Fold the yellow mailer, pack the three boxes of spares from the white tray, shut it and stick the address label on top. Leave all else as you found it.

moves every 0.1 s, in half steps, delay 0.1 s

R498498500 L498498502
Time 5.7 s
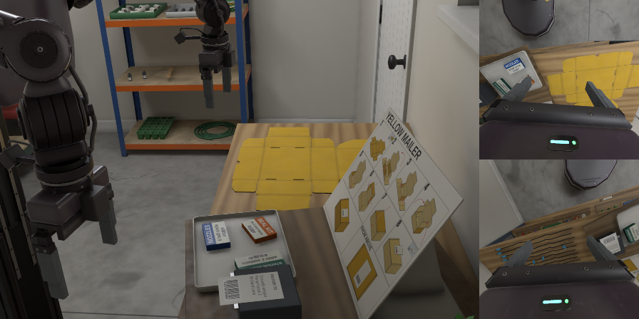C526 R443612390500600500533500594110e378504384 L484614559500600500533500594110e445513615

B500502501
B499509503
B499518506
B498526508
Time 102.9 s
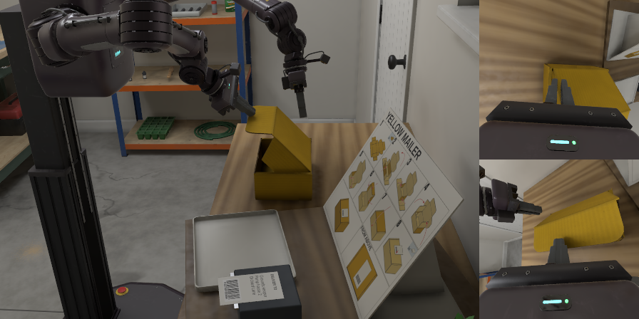C526 R505634582566570528488547412000e454552493 L542647596510593465488466407007e482556670

R494504499 L488514398
R494510501 L483522403500500498500
R496514502 L481528425500502502500
R496514502 L480530449499502506500
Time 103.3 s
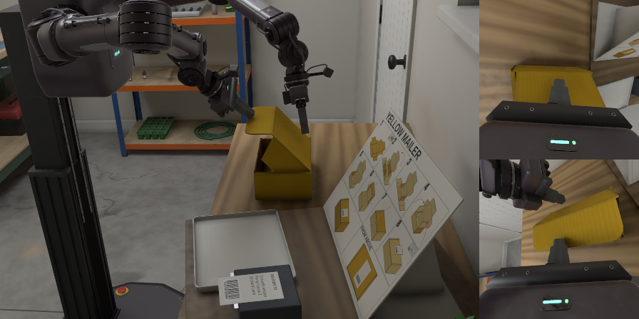C526 R504636582566570528488547412000e454553493 L539652576510593465488466407000e485561654

R496508502 L487518476
hold
hold
hold
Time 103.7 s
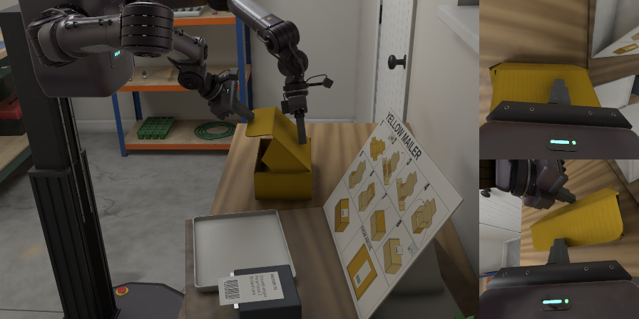C526 R504637582566570528488547412000e454554493 L538654573509593465488466407000e485563652

hold
L500498502
R500498502
hold
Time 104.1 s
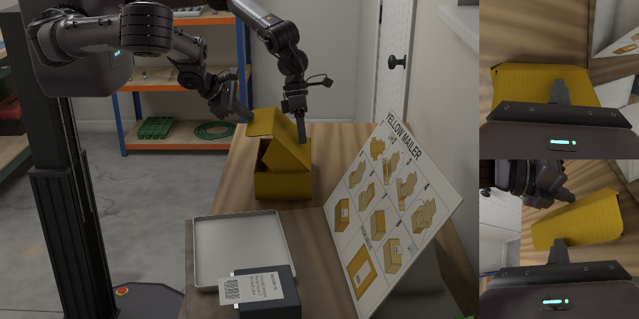C526 R504637582566570528488547412000e454554493 L538654573509593465488466407000e485563652

L498498502
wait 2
R500518498500498500500 L496504502500498496500
R502538496 L494508501499496492500
R507548495 L494510501499496494500
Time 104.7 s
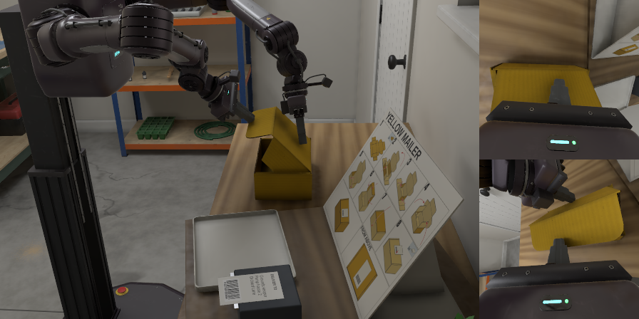C526 R504640582565570529489547412000e454555492 L538655573511593465488466407000e485563652

R512546497e509518509 L496510502
R521546496 L494514501
R525544497 L492516501
R529538495 L492518501
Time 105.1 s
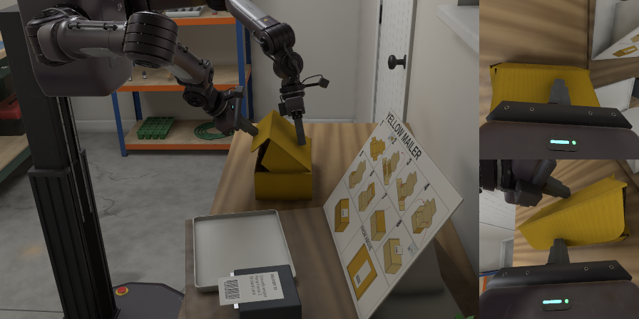C526 R508651581565570529489547412000e456561494 L538656573514592464489465407000e485564654

R525532497 L490516501
R514526498 L488514503
R502522498 L486514502
R490516501 L484518502
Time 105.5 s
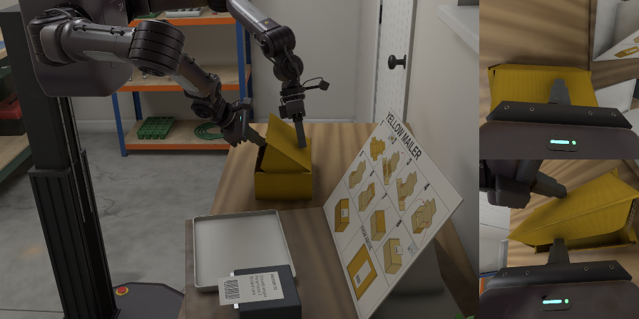C526 R511658580565570529489547412000e458564495 L538658573514592464489465407000e485564654

R482512502e498520496 L484522502
R475510503e491530487 L483522504e501504492
R473502503 L485520504e501506492
R465488504 L486520502e503508490
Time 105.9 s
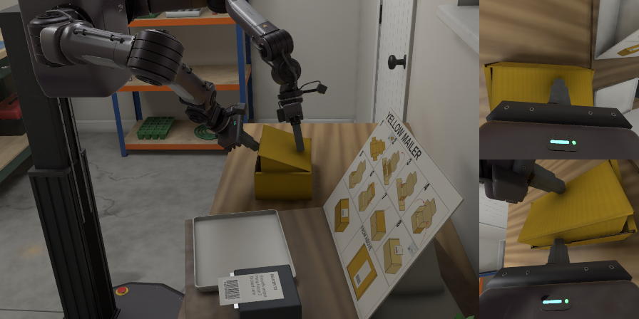C526 R506660581566570529489547412000e456569494 L536660573514592464489466407000e485565654

R457476507 L488524503e503516490
R453474502 L490522503
R453476492500500500510 L490518503
R452474460500500500506e456494448
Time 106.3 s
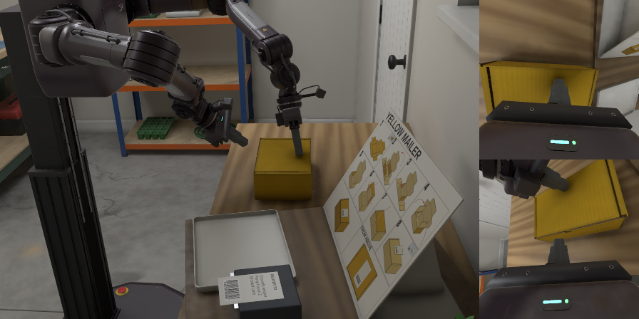C526 R496655581566570529489547412000e454567491 L535663573514592464489465407000e485566654

R457472424500500500508e410504409 L492506503
R471474406504502500500e374518394 L493480507
R490482398508508503500e360524409 L494456515
R506486396511516505507 L500450534492500499500
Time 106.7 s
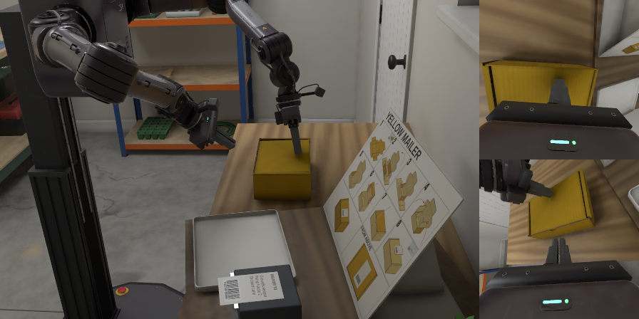C526 R490650562566570529486549414002e429570470 L535659574513593465489466407000e485563656

R518488397515524508509 L501462557482500500500
R528490403521530513500 L502472569478498499500
R534492403525534513500 L502474565478498499500
R536494398527538513500 L500476550482500500500
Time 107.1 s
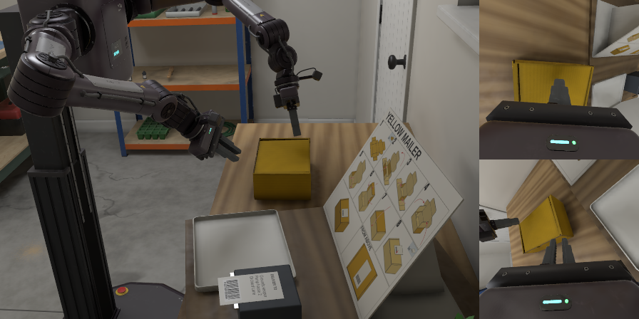C526 R496648539566571526465559428011e407569463 L536652587514586452490453412000e481563675

R534494397527538513505 L498482536486500500500
R532494397527538511500 L498490518
R530496397527538511503 L499498506498500500500
R525496396525536509500
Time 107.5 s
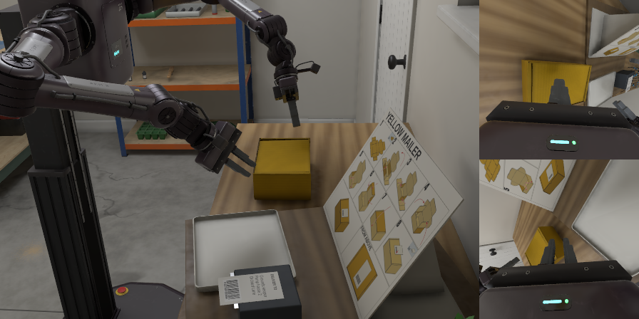C526 R503647516566572522442568455019e397568462 L536649592514583446490447416000e478563682

R519496395521532509500
R506496396515526506500
R494498397510520501505
R484502397508516497500
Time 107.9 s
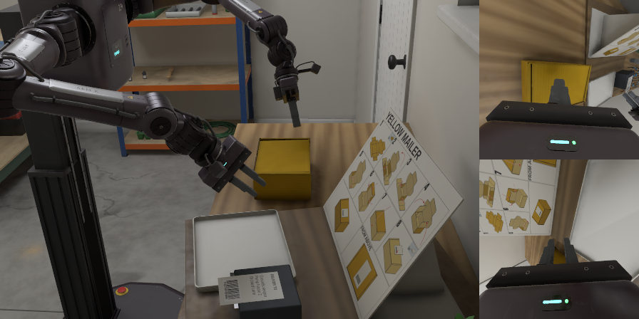C526 R505646493568572518432570477024e389568462 L536650592514583446490447416000e478563682

R476504398507514495503
R470506400505514493500e459506507
R466508401505512491500e459508509
R461510407506510487500e460506511 L498498504
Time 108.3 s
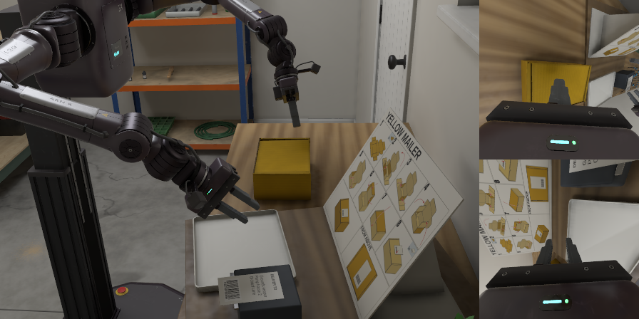C526 R498648470573567514434574488027e378569464 L536650592514583446490447416000e478564682

R456512410504510484505e465502510
R450514411502510484500e471502509
R446516413502508484500e477504507
R444516415502506482500
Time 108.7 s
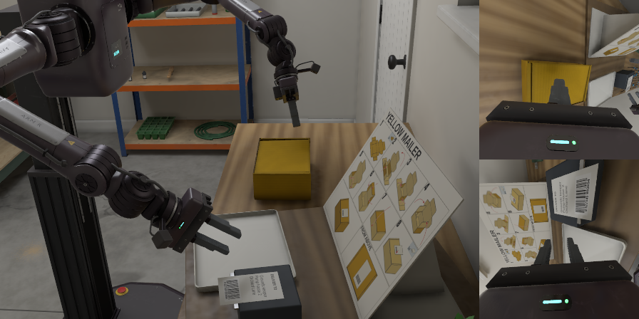C526 R487652450581558510443582494032e370570467 L536650592514583446490447416000e478563682

R441516420500506482504e498494500
R447512435500504484500e513490495
R461508457499502488500e521492492
R481502478
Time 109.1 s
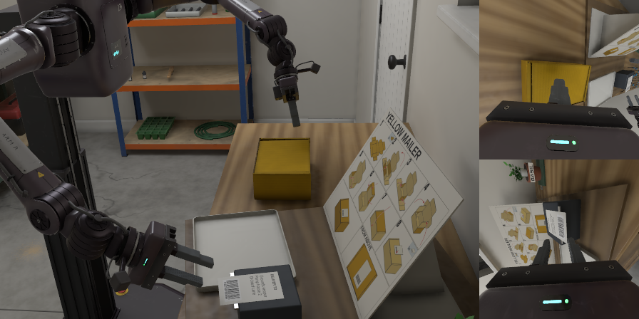C526 R476655435587548508452588496036e371568466 L536649592514583446490447416000e478563682

R495500495
hold
hold
hold
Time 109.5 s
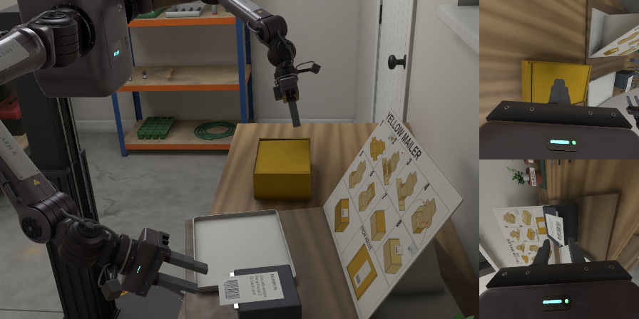C526 R476655434588547508453588496036e372568466 L536650592514583446490447416000e478563682

hold
R514520500500502500500e546504487
R532540500e583510480
R546534505e583514484
R548516506500502500497
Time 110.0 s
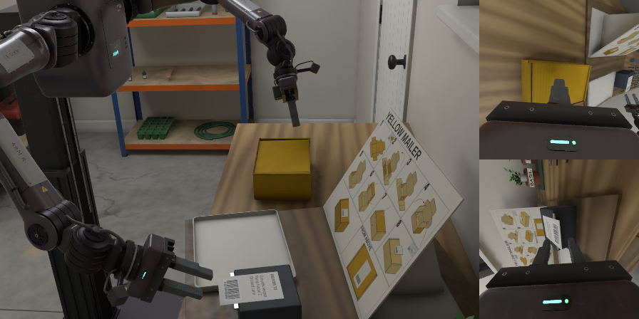C526 R481661434588547508453588496036e384569463 L536649592514583446490447416000e478563682

R534502506
R515496506
R503492504498500498471
R500492504498500500467
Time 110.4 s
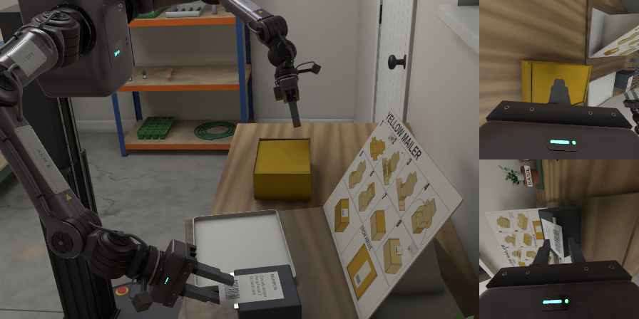C526 R487662434588547507453588497026e388570463 L536650592514583446490447416000e478563682

R500490502500500500500
R506486503
R498502502
R500502502
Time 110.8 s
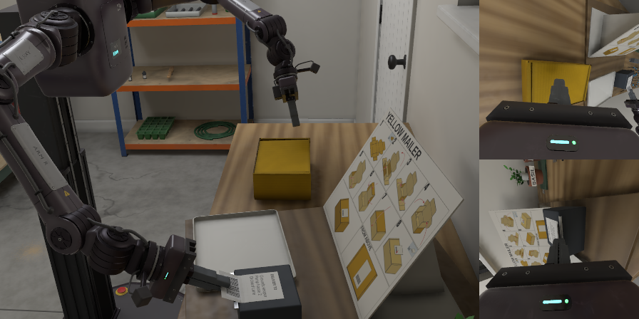C526 R487660435588546507454589496000e386570463 L536649592514583446490447416000e478563682

hold
hold
R498492502
R494478501
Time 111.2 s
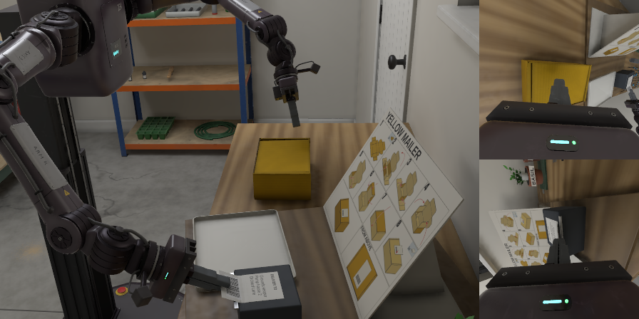C526 R488659435588547507453588496000e385570463 L536650592514583446490447416000e478563682

R483442504e447478508 Le500500496
R472414513500502500500
R479416544500504500500
R497438574500504500500
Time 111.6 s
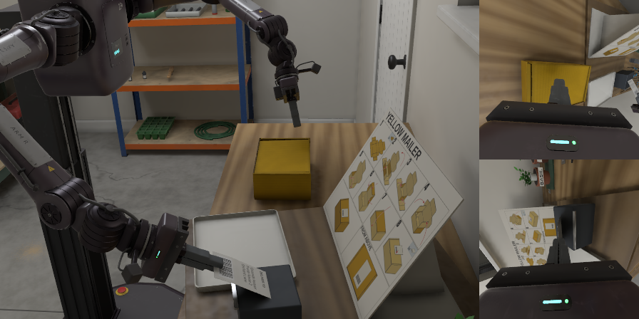C526 R484645438588547505453588497000e370564467 L536649592514583446490447416000e478563682

R515468592
R526490600500504500500
R528498600
R526498602500502500500
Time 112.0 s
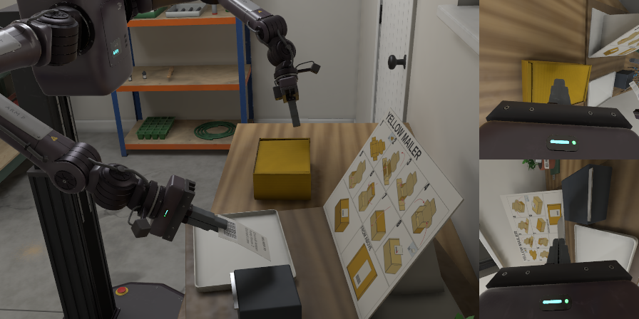C526 R489641459588547503453588499000e367562468 L536650592514583446490447416000e478563682

R524496604500504500500
R522496603
R524498604500502500500
R526500602500504500500
